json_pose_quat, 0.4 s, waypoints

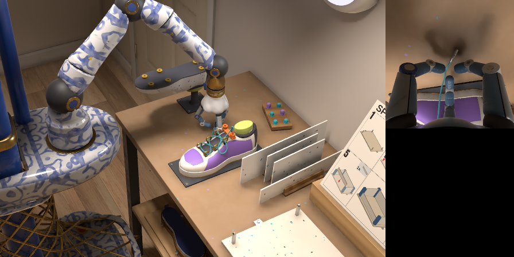R 524 -109 22, 0 0 -100, 79 -62 0, 20, tips 0 -18 133, 16 9 133, -16 9 133. Base. Camera -218 -1453 1313, 34 69 -65, 90 -43 2
{"arm": {"position": [0.524, -0.109, 0.022], "rotation": [0.002, 0.900, 0.437, 0.000], "gripper": 0.020, "thumb": [0.000, -0.018, 0.133], "index": [0.016, 0.009, 0.133], "middle": [-0.016, 0.009, 0.133]}, "base": [0.000, 0.000, 0.000]}

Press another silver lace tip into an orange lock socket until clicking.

{"arm": {"position": [0.523, -0.111, -0.002], "rotation": [0.001, 0.904, 0.427, 0.002]}}
